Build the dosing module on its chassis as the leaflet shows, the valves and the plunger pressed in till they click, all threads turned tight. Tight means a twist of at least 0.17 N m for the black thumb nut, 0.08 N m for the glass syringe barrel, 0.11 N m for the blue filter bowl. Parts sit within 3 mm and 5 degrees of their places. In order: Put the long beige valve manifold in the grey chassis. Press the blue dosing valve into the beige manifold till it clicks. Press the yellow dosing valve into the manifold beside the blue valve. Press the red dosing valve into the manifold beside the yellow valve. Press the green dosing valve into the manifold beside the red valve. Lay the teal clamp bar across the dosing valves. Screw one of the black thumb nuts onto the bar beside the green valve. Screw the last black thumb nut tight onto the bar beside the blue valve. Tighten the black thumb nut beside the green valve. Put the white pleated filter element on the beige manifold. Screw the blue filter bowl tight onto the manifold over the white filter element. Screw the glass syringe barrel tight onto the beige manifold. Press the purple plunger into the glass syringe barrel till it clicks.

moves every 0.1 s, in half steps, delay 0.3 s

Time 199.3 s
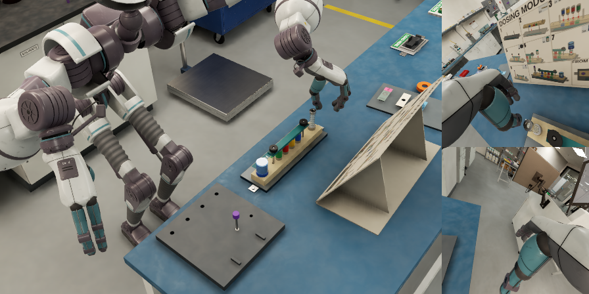C543 R419704414500600500531500405119t521486652i530630654m506630655e318712470 L568750556499600500400499491031t518467652i533416655m509416654e550685668

L456500487500488500500e497488466
L468500497500492500500
hold
hold
hold
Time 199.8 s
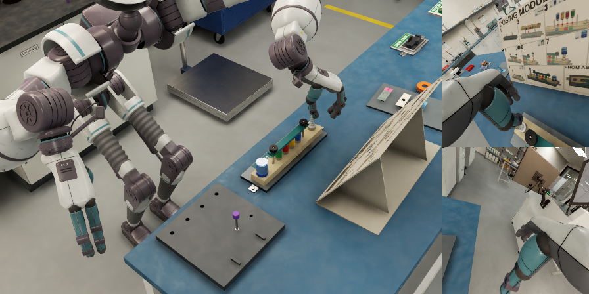C543 R419704414500600500531500405119t521486652i530630654m506630655e318712470 L561750550500600500402500481032t521468653i533416655m509416654e550682658

L485500518500496500500
L471500531500492500500i500502500m500501500
L471500525500492500500t499497500i500504500m500504500
L480500511t495502500i500505500
L484500502t497501500i500505500m500504500
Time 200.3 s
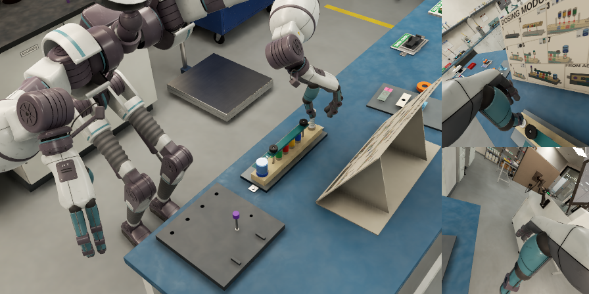C543 R419705414500600500531500405119t521486652i530630654m506630655e318712470 L557750553500600500403500478032t525469653i533417655m509416654e550682659

L486500498i500505500m500504500
L490500496i500505500m500504500
Li500505500m500504500
Li500505500m500504500
L500500502500504500500i500503500m500501500
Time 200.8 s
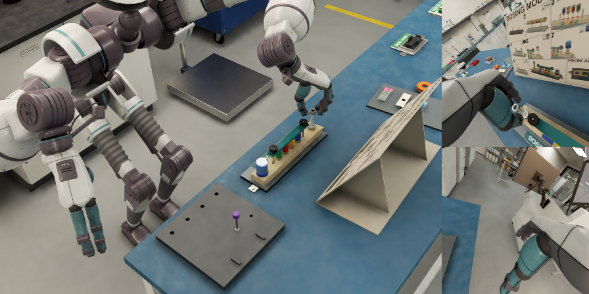C543 R419704414500600500531500405119t521486652i530630654m506630655e318712470 L554750553500600500403500476026t521470653i533424655m509422654e550682659

L500500502500516500500t500495499i500502499m500501499
L498500500500532500500t501489498i499504498m500503498e499498534
L500500500500554500500t501483496i499507497m500506497
L500498502498572500500t501486496i499507497m500506497
L500498502498582500500t501489498i499508498m500507498e497524592
